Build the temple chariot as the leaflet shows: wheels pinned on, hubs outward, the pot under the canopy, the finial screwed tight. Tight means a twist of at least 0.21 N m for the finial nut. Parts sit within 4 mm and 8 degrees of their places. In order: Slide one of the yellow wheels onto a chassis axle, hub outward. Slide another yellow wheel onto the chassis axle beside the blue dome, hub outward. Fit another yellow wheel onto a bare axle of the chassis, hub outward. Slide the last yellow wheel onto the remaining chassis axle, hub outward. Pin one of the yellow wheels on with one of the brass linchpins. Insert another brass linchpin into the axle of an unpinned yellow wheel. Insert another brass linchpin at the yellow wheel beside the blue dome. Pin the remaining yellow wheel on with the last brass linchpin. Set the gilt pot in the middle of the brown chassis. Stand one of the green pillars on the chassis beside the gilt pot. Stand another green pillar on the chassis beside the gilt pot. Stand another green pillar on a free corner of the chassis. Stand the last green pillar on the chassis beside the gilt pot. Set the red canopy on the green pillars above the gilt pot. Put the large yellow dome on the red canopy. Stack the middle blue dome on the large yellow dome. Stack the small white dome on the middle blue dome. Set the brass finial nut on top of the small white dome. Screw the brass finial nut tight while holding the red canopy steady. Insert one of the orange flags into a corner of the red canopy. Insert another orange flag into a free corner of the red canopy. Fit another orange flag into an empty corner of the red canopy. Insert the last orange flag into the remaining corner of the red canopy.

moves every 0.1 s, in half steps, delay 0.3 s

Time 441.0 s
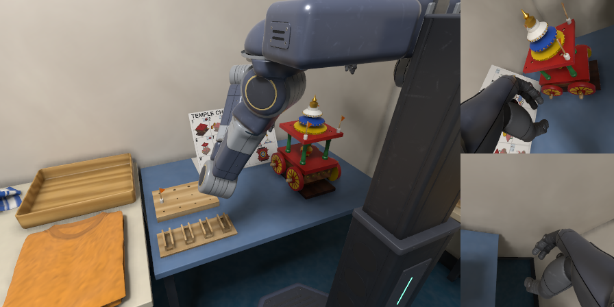C529 R633552530500600499516501599042t515518624i523576625m506575625r490540566l479539560e683524452 L532588454501600500440501420027t515474624i524431625m507433625r490459566l479461559e493596388

L403542484500484500500t500494499i500503500m500503500r500500498l500500498
L402542486500484500500t500501500i500501500m500499500r500501500l500500501e517504475
L402542486499484502500r500500501e507500481
L403542484499484502500l500500501e503500488
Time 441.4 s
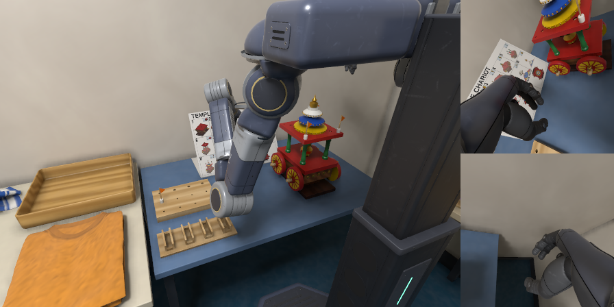C529 R632552530500600499516501599042t515518624i523576625m506575625r490540566l479539560e683524452 L508599451501600500451500413023t515472624i524433625m506434625r490460566l479461559e502601376

L404542482501484503500e497500492
L403542484501484503500
L405542485500484500500
L405542485500484500500
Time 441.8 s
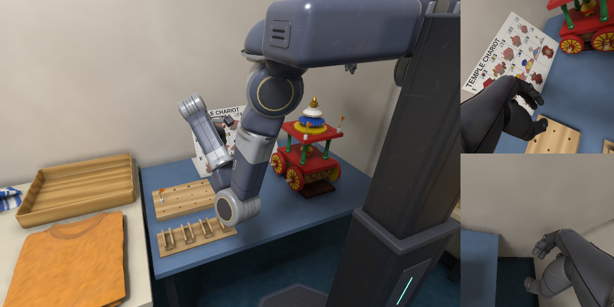C529 R632552530500600499517501599042t515518624i523576625m506575625r490540566l479539560e683524452 L487608448501600500463500407023t515472624i524434625m506433625r490460566l479461560e505601372

L403540484499484502500
L403540484499484502500
L405542485502484501500
L407540486502484501500
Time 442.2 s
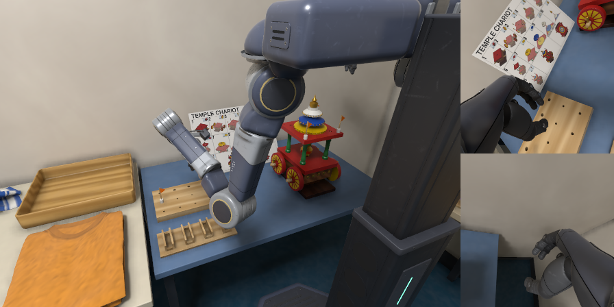C529 R632552530500600499516501599042t515518624i523576625m506575625r490540566l479539560e683524452 L466618445501600500474500403024t515473624i524434625m506433625r490460566l478461559e501601370

L413538486501484503500e460482496
L433530487499488502500e466484497
L455520491500492500500
L478508496
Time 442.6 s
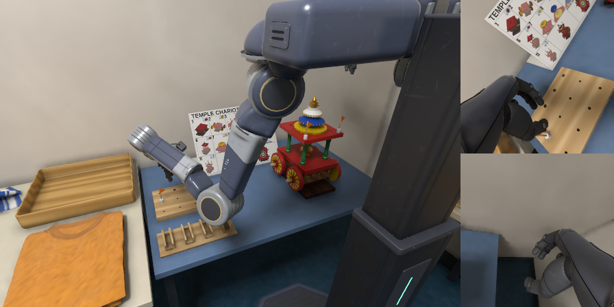C529 R632552530500600499516501599042t515518624i523576625m506575625r490540566l479539560e683524452 L444627442501600500486500401024t515473624i524434625m506433625r490460566l478461559e493598371

hold
hold
hold
hold
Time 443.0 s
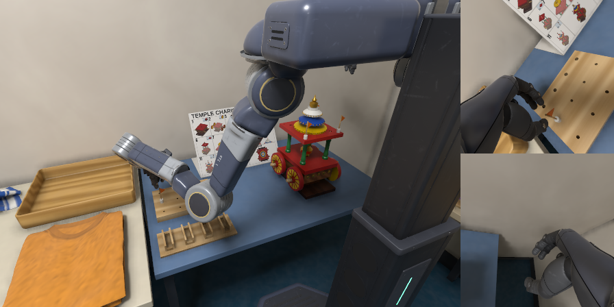C529 R632552530500600499516501599042t515518624i523576625m506575625r490540566l479539560e683524452 L433632440501600500492500400024t515473624i524434625m506433625r490460566l478461559e488595370

hold
hold
hold
L503498499
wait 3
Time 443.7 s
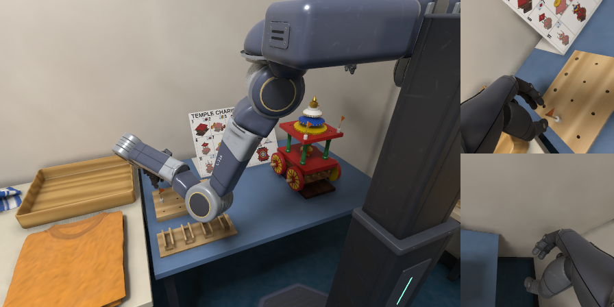C529 R632552530500600499516501599042t515518624i523576625m506575625r490540566l479539560e683524452 L433632440501600500492500400024t515473624i524434625m506433625r490460566l478461559e488595370

L501522498
L501544498
L501554498501500503500
L499556497
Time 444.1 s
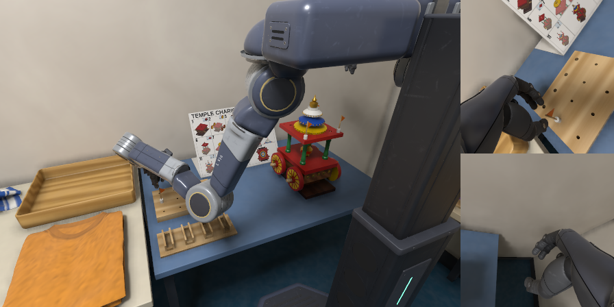C529 R632552530500600499516501599042t515518624i523576625m506575625r490540566l479539560e683524452 L433633440501600500492500400024t515473624i524434625m506433625r490460566l478461559e488595370

L501554498
L501548498500500500500
L499540497
L499530497
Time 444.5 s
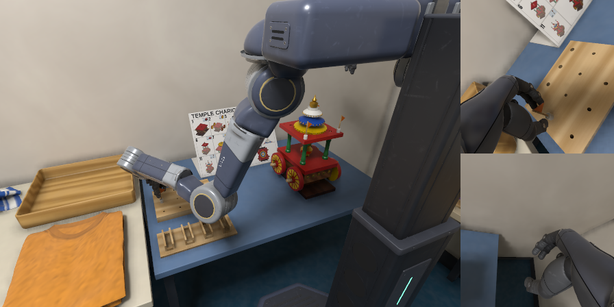C529 R632552530500600499516501599042t515518624i523576625m506575625r490540566l479539560e683524452 L434645440500600500492500400024t515473624i524434625m506433625r490460566l478461559e491597371

L501514498
hold
hold
Lt500496500i500503500m500504500
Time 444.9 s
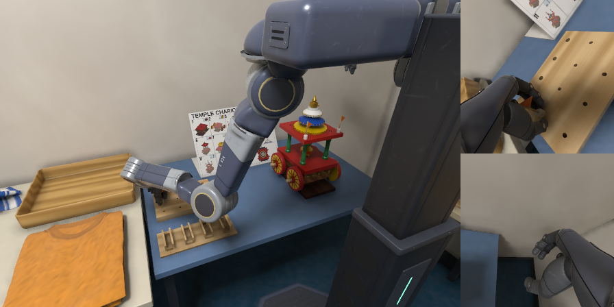C529 R632552530500600499516501599042t515518624i523576625m506575625r490540566l479539560e683524452 L433653440500600500492500400024t515473624i524434625m506433625r490460566l478461559e491597372

Lt500495500i500504500m500505500
L500500500t500495500m500505500
Lt500496500i500504500m500505500
Lt500496500i500504500m500505500
Lt500496500i500504500m500505500
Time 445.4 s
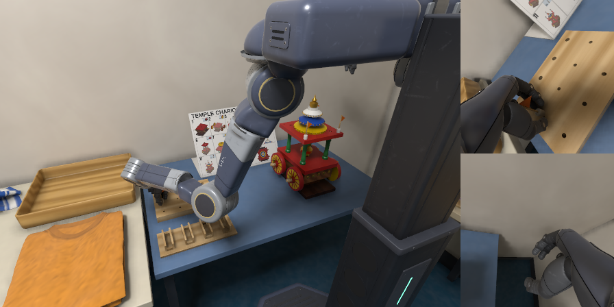C529 R632552530500600499516501599042t515518624i523576625m506575625r490540566l479539560e683524452 L434653440500600500492500400019t515470624i524436625m506436625r490460566l478461559e491597372

Lt500496500i500504500m500505500
Lt500501500i500504500m500500499
Li500504500m500499499
Li500505500
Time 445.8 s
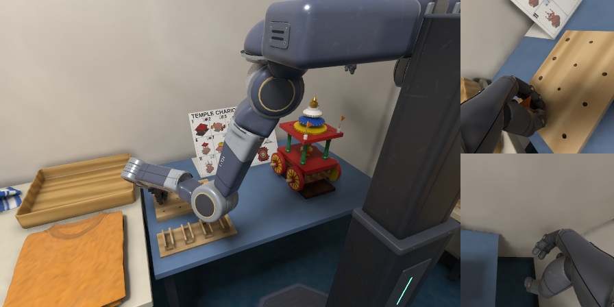C529 R632552530500600499516501599042t515518624i523576625m506575625r490540566l479539560e683524452 L434653441500600500492500400010t515466625i524441625m506441626r490460566l478461559e491597372

Lt500495499i500501500m500502500
Lt500489497i499502499m500504499r500500498l501500499
L501496498t501489497r500500497l501500497
L501476498t501490497i499503498m500505498
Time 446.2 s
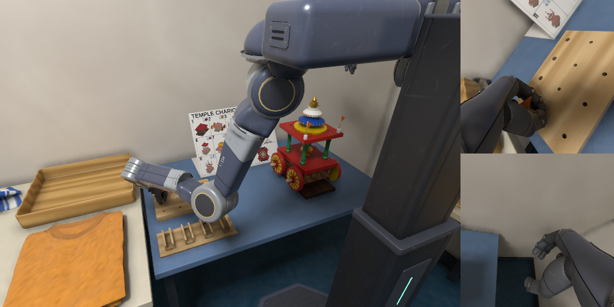C529 R632552530500600499516501599042t515518624i523576625m506575625r490540566l479539560e683524452 L434653441500600500492500400009t515467625i524445626m506441625r490460566l478461559e491597372

L506454501t501490497i499505498m500506497r500500497l501500497
L532448511t501489497m500507497r500500497
L559454525l500500498
L577456533t501488496i499505498m499507497r500500497l500500498
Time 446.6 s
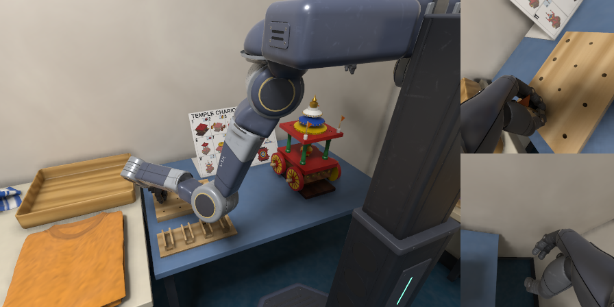C529 R632552530500600499516501599042t515518624i523576625m506575625r490540566l479539560e683524452 L434651441500600500492500400006t515464624i524445625m506441625r490460563l479460557e491597372

L584456537t501487495i499506497l500500498e538512499
L589456537t501485494i498507497m499509496r500499497l500499498e534510499
L589456537l500499498
L588458539r500499498
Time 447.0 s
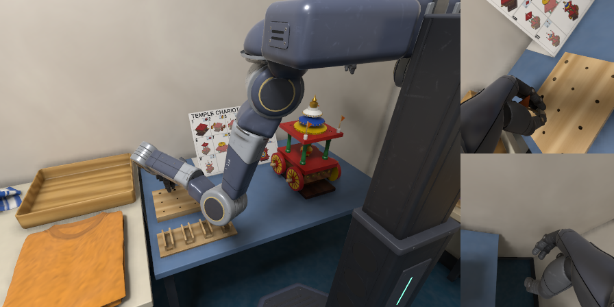C529 R632552530500600499517501599042t515518624i523576625m506575625r490540566l479539560e683524452 L445640445500600500492500400005t516464624i524445625m507442625r490460560l479460555e498600372

L586458538r500499499l500499499
L587456536
L587456536
L587458536500502500500t501486495i499506498m500510495r499499499l500499499
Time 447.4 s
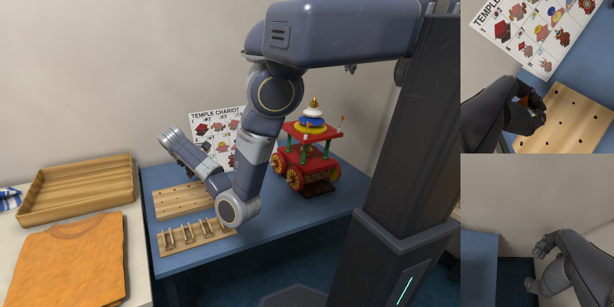C529 R632552530500600499517501599042t515518624i523576625m506575625r490540566l479539560e683524452 L464631454500600500492500400004t516463624i523446624m506442625r490459558l479459552e506602372

L589458537
L586456538
L586456538501500498500t500488496i499504498m500509496r500499499
L587456536t500487495i499505498e458488535
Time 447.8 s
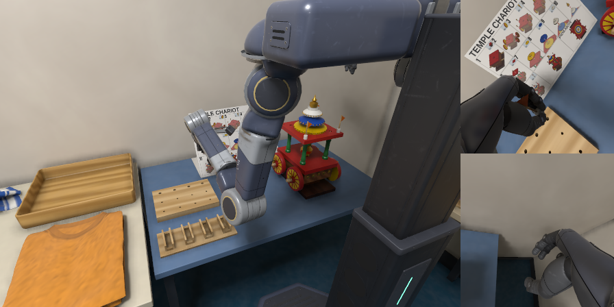C529 R632552530500600499517501599042t515518624i523576625m506575625r490540566l479539560e683524452 L484621463499600500492500400004t516463624i523446624m506442625r490459557l478458551e508602374

L587456536t500491497i499503499m499508496
L585458535t500490497
L587456536t500491497
L586456538m500507497
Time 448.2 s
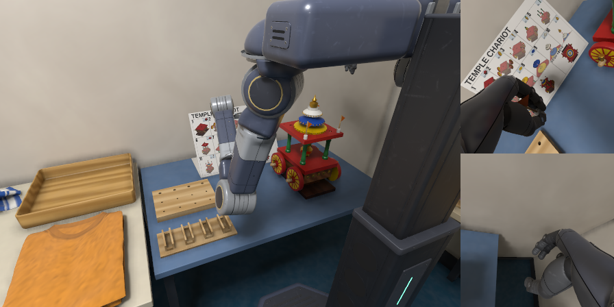C529 R632552530500600499516501599042t515518624i523576625m506575625r490540566l479539560e683524452 L503612471500600500492500400004t516463624i524446624m507442625r490457556l478458551e502601380

L586456538t500490497
L587456536
L587456536
L587456536e515452588
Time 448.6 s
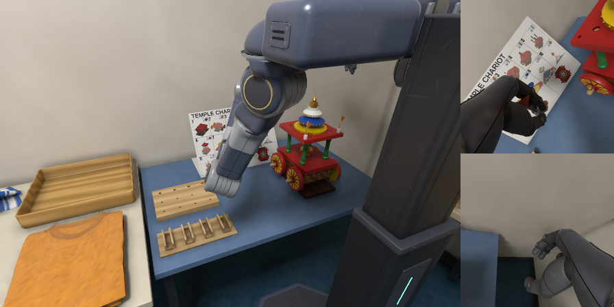C529 R632552530500600499517501599042t515518624i523576625m506575625r490540566l479539560e683524452 L520604479500600500492500400004t516463624i523446625m505442625r490457556l478458551e495595395

L585458535
L582462533
L573470529
L547496518
